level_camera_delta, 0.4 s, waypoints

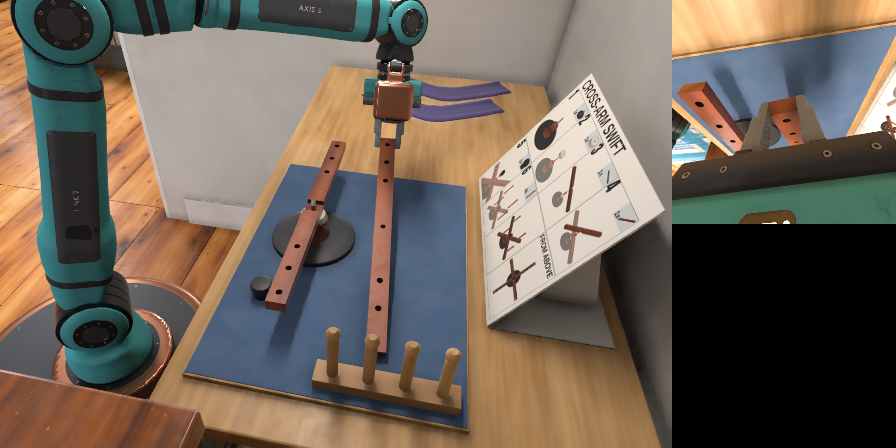R 115 492 852, -3 95 -31, 99 0 -10, 30. Camera 609, 1 64 77, 100 -2 0

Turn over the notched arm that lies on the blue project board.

R541583502533510495492
